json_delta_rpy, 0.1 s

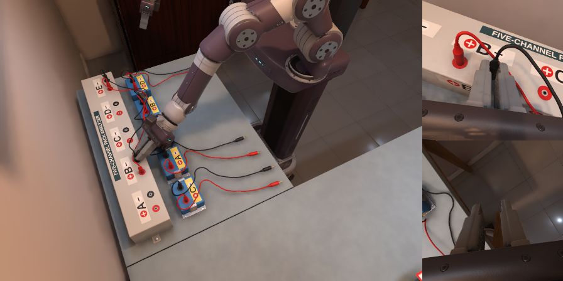R 413 -406 160, 32 -14 -94, -41 -91 0, 25. L 626 162 106, 82 18 -55, 21 -98 -1, 11. Base. Camera 615 655 870, -24 -49 -84, -90 43 0

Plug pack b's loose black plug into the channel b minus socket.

{"left": {"position": {"x": 0.1, "y": 0.0, "z": 3.4}, "grip": 0.00}}
